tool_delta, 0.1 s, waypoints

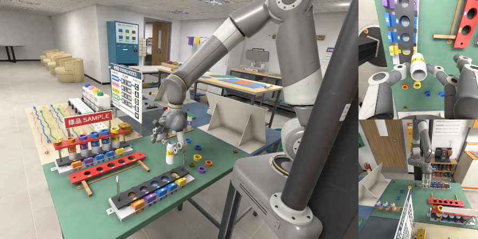R -1 410 701, -2 100 4, -65 -4 76, 34, tips 0 -30 175, 30 95 176, 0 28 178, -30 94 176. Base. Camera 1347, 3 37 93, 100 -8 0

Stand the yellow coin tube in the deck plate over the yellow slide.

R511465506503501499486t500511497i500501500m500483494r500500500 B499500500
